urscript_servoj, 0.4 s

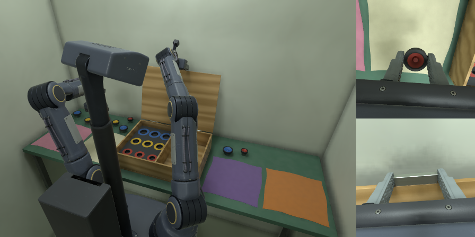R joints -43 46 -12 40 -44 55 39, 686 40 419, 87 0 -49, 0 -100 0, 70. L joints 1 7 -17 94 -16 68 -14, 413 388 167, 9 0 -100, 1 -100 0, 37. Torso joints 392. Base. Camera -417 -340 846, 79 28 -54, 34 -94 0
servoj([-0.7550, 0.8074, -0.2010, 0.6902, -0.7594, 0.9620, 0.6836]) # right
rq_move(93) # right
servoj([0.0187, 0.1220, -0.2994, 1.6485, -0.2868, 1.1894, -0.2393]) # left
rq_move(170) # left
set_torso([0.392])
set_base([0.000, 0.000, 0.0000])

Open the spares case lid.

servoj([-0.7536, 0.8098, -0.1997, 0.6849, -0.7584, 0.9645, 0.6805]) # right
rq_move(56) # right
rq_move(183) # left
set_base([0.000, 0.000, 0.0002])
